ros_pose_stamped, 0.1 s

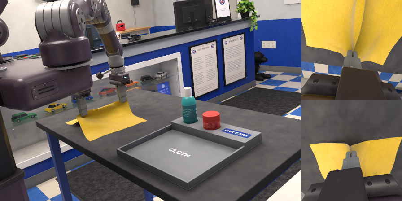R 520 73 71, 1 0 -100, -26 -97 0, 2. L 329 125 72, 1 0 -100, -26 -97 0, 2. Base. Camera -454 -845 451, 76 59 -29, 58 -81 -12
right_pose: {position: {x: 0.5203, y: 0.0731, z: 0.0708}, orientation: {x: 0.991, y: -0.132, z: 0.004, w: 0.001}}
right_gripper: {position: 0.0024}
left_pose: {position: {x: 0.3287, y: 0.1247, z: 0.0718}, orientation: {x: 0.992, y: -0.129, z: 0.003, w: 0.001}}
left_gripper: {position: 0.0023}
base: {forward: 0.0000, left: 0.0000, turn_left: 0.000}

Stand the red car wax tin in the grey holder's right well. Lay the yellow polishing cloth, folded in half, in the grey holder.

right_pose: {position: {x: 0.5117, y: 0.0487, z: 0.1138}, orientation: {x: 0.985, y: -0.171, z: 0.004, w: 0.002}}
left_pose: {position: {x: 0.3246, y: 0.1158, z: 0.1131}, orientation: {x: 0.986, y: -0.168, z: 0.000, w: -0.001}}
left_gripper: {position: 0.0008}
base: {forward: -0.0001, left: -0.0001, turn_left: 0.000}
